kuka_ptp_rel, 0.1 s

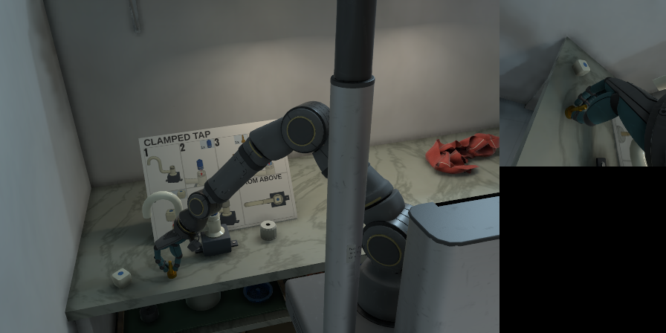R joints -39 38 16 101 6 7 -24, 343 436 29, 0 0 -100, 39 92 0, 10, tips 13 28 105, 20 51 105, 5 50 105. Torso joints 514. Base. Camera -541 378 742, 87 -16 -46, -20 -98 -6

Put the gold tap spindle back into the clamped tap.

GRIP(0.0)
SET_thumb({thumb_x 0.0, thumb_y 1.0, thumb_z 0.0})
SET_index({index_x 0.0, index_y -1.1, index_z 0.0})
SET_middle({middle_x 0.0, middle_y -1.1, middle_z 0.0})
